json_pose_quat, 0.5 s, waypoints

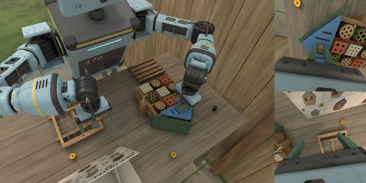R 437 -182 1000, 0 0 -100, 0 -100 0, 110. L 536 202 956, 0 0 -100, -100 1 0, 21. Base. Camera 827 -246 1651, -53 35 -77, 52 85 2
{"right": {"position": [0.437, -0.182, 1.000], "rotation": [0.000, -1.000, 0.000, 0.001], "gripper": 0.110}, "left": {"position": [0.536, 0.202, 0.956], "rotation": [0.001, -0.702, 0.712, -0.002], "gripper": 0.021}, "base": [0.000, 0.000, 0.000]}

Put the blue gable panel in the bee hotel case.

{"right": {"position": [0.436, -0.183, 1.000], "rotation": [0.000, -1.000, 0.000, 0.000]}, "left": {"position": [0.535, 0.205, 0.920], "rotation": [-0.001, -0.702, 0.712, 0.000], "gripper": 0.012}}
